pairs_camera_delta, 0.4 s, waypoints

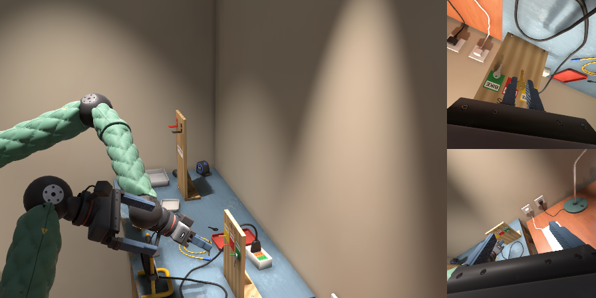R -155 162 951, 84 33 43, 15 62 -77, 110. L -52 273 1300, 75 51 43, -40 -17 90, 19. Base. Camera 863, 1 -94 -34

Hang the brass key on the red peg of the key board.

R: position x=+0 y=+0 z=+0 | L: position x=+12 y=+17 z=+5 rotation rx=+7.2 ry=+7.3 rz=+3.4 grip=-4 | base forward=+0 left=+0 turn_left=+0.0
